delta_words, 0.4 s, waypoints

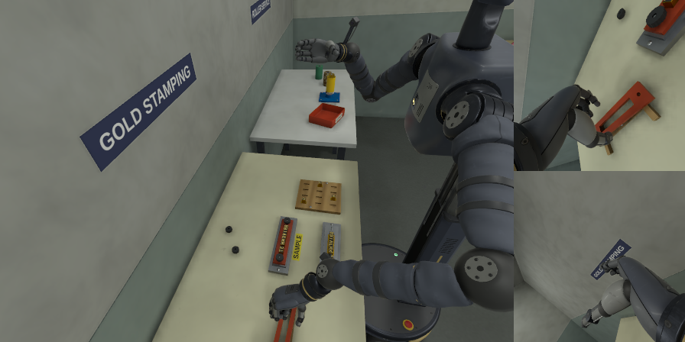R 169 269 887, -27 -17 -95, -93 -20 31, 96, tips 15 -12 123, 21 106 124, 4 106 125, -13 107 122, -28 104 102. L 10 818 308, -12 92 -38, 95 0 -31, 39, tips 15 -10 125, 15 -84 126, 6 -44 74, -10 -40 66, -22 -39 60. Base. Camera 1726, -6 65 76, 100 9 0

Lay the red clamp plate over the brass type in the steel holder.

R right 0 L down 35 away 1 cw 1 open 1t500501500i500500500m500500500r500500500l500500500 B500500500
